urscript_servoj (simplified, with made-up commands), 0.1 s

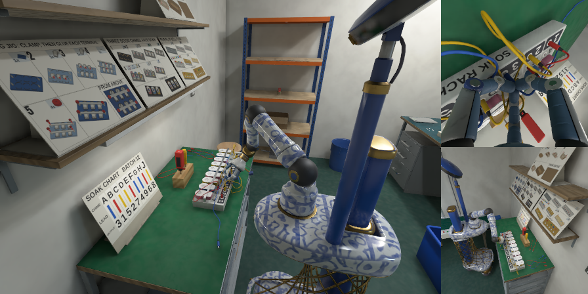R joints 41 58 -25 98 71 73 -157, 427 -276 72, 49 53 -69, 47 51 72, 1, tips 0 -7 130, 9 4 133, -8 4 134. Torso joints 590. Base. Camera 169 837 837, 23 -87 -43, -97 -26 0
servoj([0.7102, 1.0092, -0.4303, 1.7136, 1.2454, 1.2752, -2.7372])
rq_move(253)
set_thumb([0.000, -0.007, 0.130])
set_index([0.009, 0.004, 0.133])
set_middle([-0.008, 0.004, 0.134])
set_torso([0.590])
set_base([0.000, 0.000, 0.0000])

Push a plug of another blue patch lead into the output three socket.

servoj([0.7111, 1.0218, -0.4264, 1.7104, 1.2498, 1.2650, -2.7426])
rq_move(255)
set_thumb([0.000, -0.006, 0.129])
set_index([-0.003, -0.001, 0.125])
set_middle([0.004, -0.002, 0.125])
set_base([0.000, 0.000, -0.0001])
